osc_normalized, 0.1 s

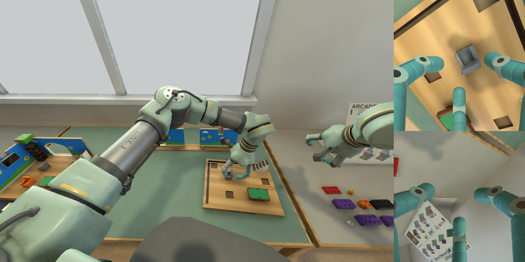R 581 -281 229, 59 -4 -80, 78 28 56, 49, tips 0 -41 146, 25 15 147, -24 14 147. L 493 -4 81, -8 20 -98, 98 20 -3, 52, tips 0 42 146, 26 -15 146, -26 -15 147. Base. Camera 108 24 590, 74 24 -63, 31 -95 0

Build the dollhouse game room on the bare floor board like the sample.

[0.000, 0.000, 0.000, 0.000, 0.000, 0.000, 0.31, 0.000, 0.000, 0.000, 0.000, 0.000, 0.000, 0.000, 0.000, 0.000, 0.028, 0.066, 0.065, 0.008, -0.061, -0.084, 0.27, 0.000, 0.000, 0.000, 0.000, 0.000, 0.000, 0.000, 0.000, 0.000, 0.000, 0.000, 0.000]
